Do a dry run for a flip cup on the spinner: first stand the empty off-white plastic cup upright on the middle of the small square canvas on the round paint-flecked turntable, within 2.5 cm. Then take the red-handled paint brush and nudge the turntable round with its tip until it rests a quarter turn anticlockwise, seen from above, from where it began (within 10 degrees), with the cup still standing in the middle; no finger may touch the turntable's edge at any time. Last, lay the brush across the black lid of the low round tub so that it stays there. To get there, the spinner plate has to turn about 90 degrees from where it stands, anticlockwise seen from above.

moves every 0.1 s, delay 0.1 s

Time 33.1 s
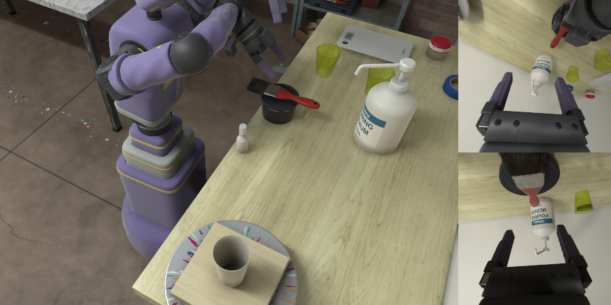C551 R533662452567567468543500590068e479625416 L529621443527591468525526593068e506612502

hold
hold
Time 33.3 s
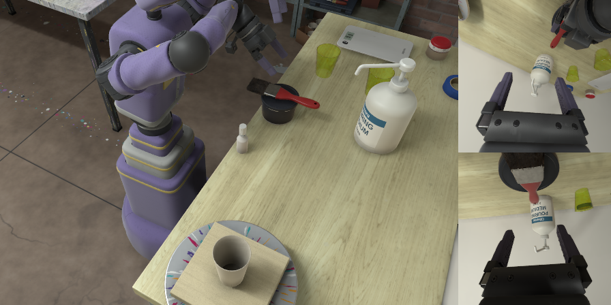C551 R533661452567567468543500590068e479624416 L529621443527591468525526593068e506612502

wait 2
R498500499
hold
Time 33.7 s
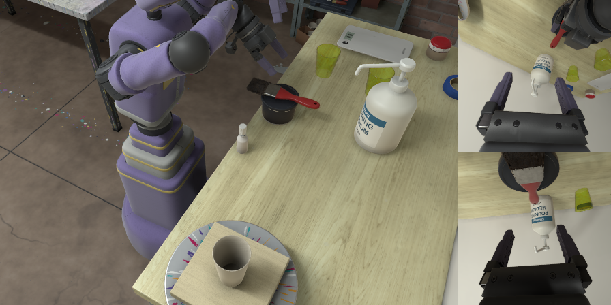C551 R533661452567567468543501590068e479624416 L529621443527591468525526593068e506612502

hold
hold
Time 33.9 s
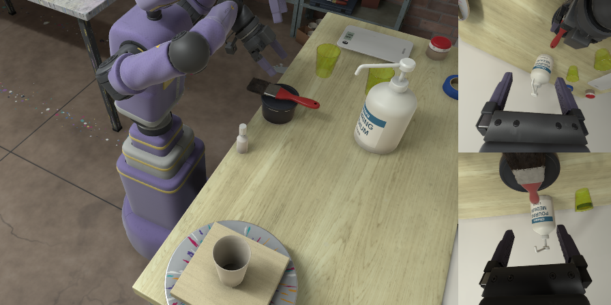C551 R533661452567567468543500590068e479624416 L529621443527591468525526593068e506612502

hold
hold
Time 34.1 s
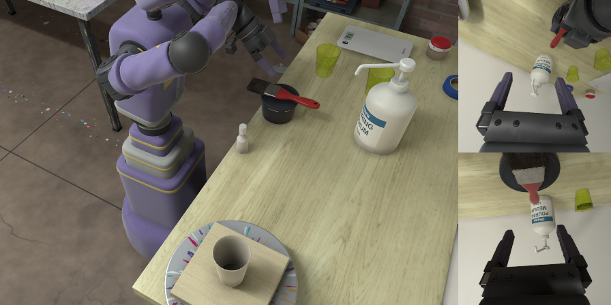C551 R533661452567567468543500590068e479624416 L529621443527591468525526593068e506612502

hold
hold
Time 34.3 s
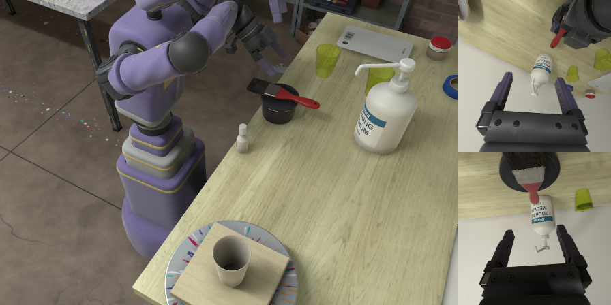C551 R533661452567567468543501590068e479624416 L529621443527591468525526593068e506612502

hold
hold
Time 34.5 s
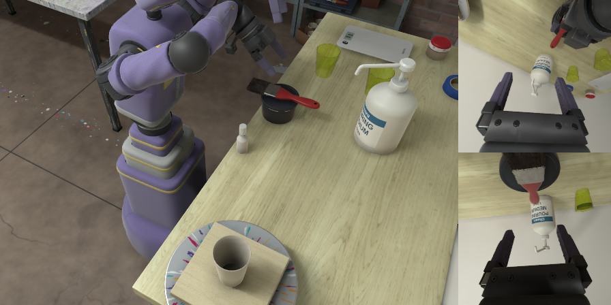C551 R533661452567567468543500590068e479624416 L529621443527591468525526593068e506612502

done
